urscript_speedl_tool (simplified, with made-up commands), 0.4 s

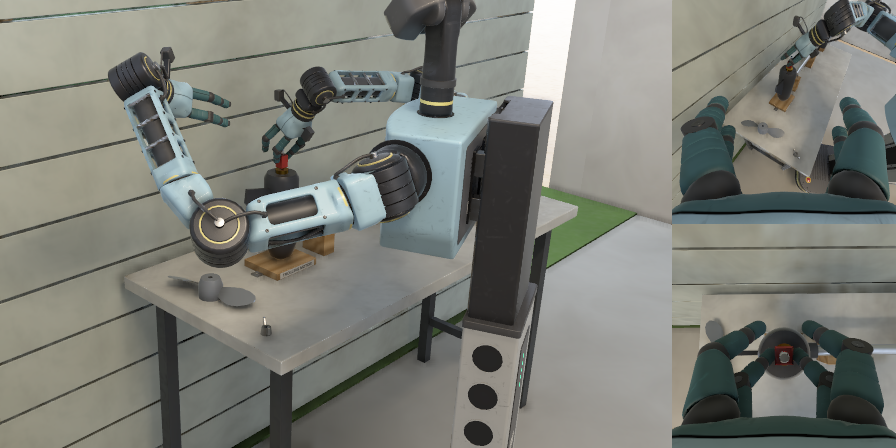R -117 602 1917, -42 82 39, 67 -1 74, 36, tips 19 -26 131, 19 26 131, -19 16 134, -19 -16 134. L -259 417 1538, 28 48 83, 96 -14 -24, 112, tips 19 66 131, 19 -66 131, -19 -66 131, -19 66 131. Base. Camera 905, 1 38 92, 100 -4 0

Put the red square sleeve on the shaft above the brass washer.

right: speedl(in_tool([0.000, -0.001, 0.001, 0.00, 0.00, 0.00]), a=5)
right: rq_move(172)
right: set_thumb([0.000, -0.003, 0.002])
right: set_index([0.000, 0.000, 0.000])
right: set_middle([0.000, 0.033, 0.010])
right: set_ring([0.000, -0.037, 0.011])
left: speedl(in_tool([0.000, 0.000, 0.000, 0.00, 0.00, 0.00]), a=5)
left: rq_move(0)
left: set_thumb([0.000, 0.000, 0.000])
left: set_index([0.000, 0.000, 0.000])
left: set_middle([0.000, 0.000, 0.000])
left: set_ring([0.000, 0.000, 0.000])
set_base([0.000, 0.000, 0.000])
